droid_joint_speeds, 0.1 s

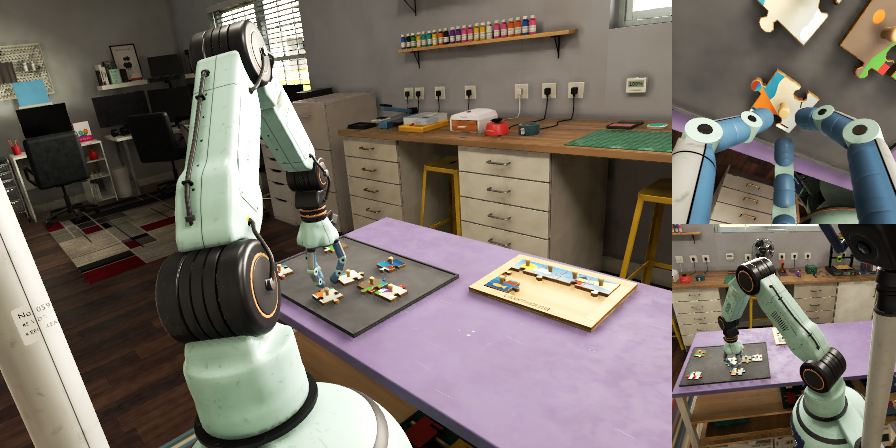R joints 56 34 105 9 38 127, 250 -408 881, -3 0 -100, -99 16 3, 23, tips 0 -19 147, 17 10 147, -17 10 146. Torso joints 270. Base. Camera -530 262 1379, 69 -64 -34, -71 -69 -13

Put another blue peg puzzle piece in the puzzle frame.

[-0.01, 0.11, 0.02, 0.03, -0.13, -0.02, 0.84, 0.000, 0.000, 0.000, 0.000, 0.000, 0.000, 0.000, 0.000, 0.000, 0.000, 0.000, 0.000, 0.00]
